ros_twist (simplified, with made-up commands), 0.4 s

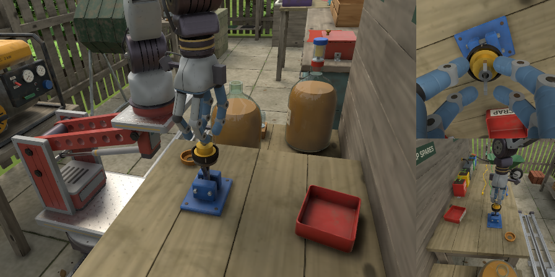R 632 -394 170, 1 -1 -100, 31 95 0, 24, tips 19 -24 147, 18 16 147, -18 16 147, -18 -17 147. Base. Camera 804 -867 452, -28 81 -52, 95 30 -5

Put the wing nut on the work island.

twist: {linear: {x: 0.000, y: 0.000, z: -0.006}, angular: {x: 0.00, y: 0.00, z: 0.00}}
gripper: {position: 0.006}
thumb: {thumb_x: 0.000, thumb_y: 0.020, thumb_z: 0.000}
index: {index_x: 0.000, index_y: -0.012, index_z: 0.000}
middle: {middle_x: 0.000, middle_y: -0.012, middle_z: 0.000}
ring: {ring_x: 0.000, ring_y: 0.014, ring_z: 0.000}
cmd_vel: {linear: {x: 0.000, y: 0.000}, angular: {z: 0.000}}
